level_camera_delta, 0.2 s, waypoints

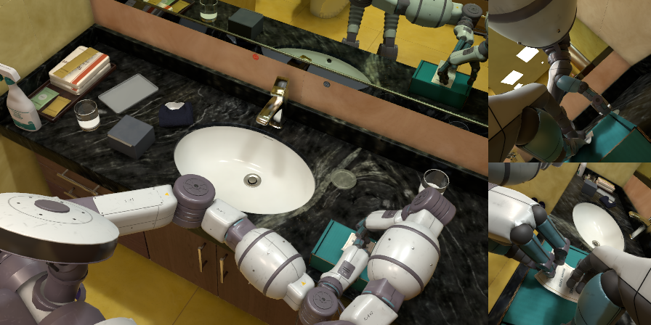R 407 1323 810, 7 99 -15, -76 15 64, 66, tips 21 14 154, 30 100 154, 6 100 154. L 339 1309 776, 27 71 65, -49 68 -54, 0, tips 22 -49 153, 30 -66 154, 5 -66 154. Base. Camera 2242, 1 76 65, 100 -2 0

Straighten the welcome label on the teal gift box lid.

R501504498506500493502t500500500i500501500m500502501 L500500500t500494498i500504499m500501499 B500500500
